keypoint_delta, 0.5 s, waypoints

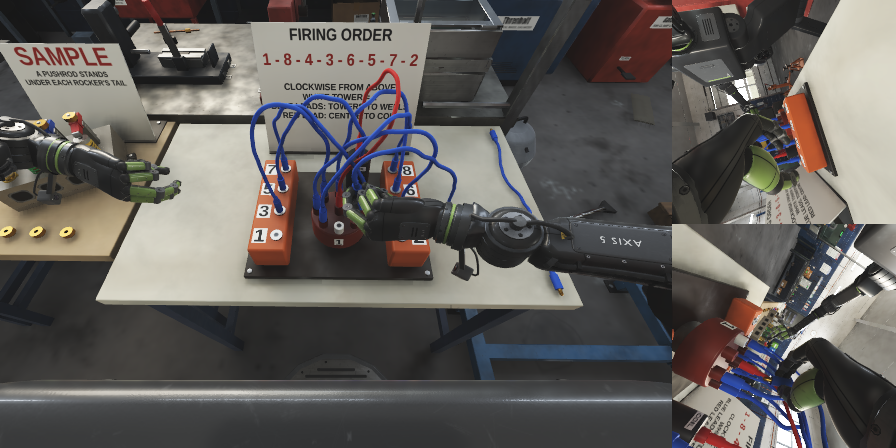R 42 371 297, -48 19 86, -88 0 -48, 7, tips 8 37 122, 22 57 125, 7 60 126, -10 43 56, -22 42 51. L -339 427 380, 67 50 55, -64 0 77, 40, tips 15 -19 125, 24 -74 125, 6 -74 126, -10 -40 66, -22 -40 59. Base. Head 0 57. Camera 1428, 0 84 54, 100 0 0

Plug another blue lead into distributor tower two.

R500533499487500493500495500t510542475i498478489m498475486r500500500l500500500 L500500500503500497497500504t500500500i500500500m500500500r501500500l500500500 B500500500
